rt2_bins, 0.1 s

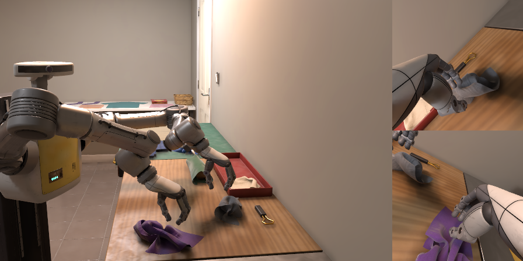R 613 -99 74, 8 8 -99, 99 8 8, 22, tips 15 31 135, 25 70 135, 7 70 135, -11 70 131. L 694 136 100, 2 1 -100, -99 -17 -2, 37, tips 14 -24 134, 25 -77 135, 7 -77 135, -11 -78 132. Base. Camera 990 -1066 571, -30 93 -21, 95 31 1

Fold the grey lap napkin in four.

0 128 128 128 128 128 128 200 128 128 128 128 128 128 128 128 128 128 128 128 129 123 122 128 127 134 164 128 128 128 128 128 128 128 128 128 128 128 128 128 128 128
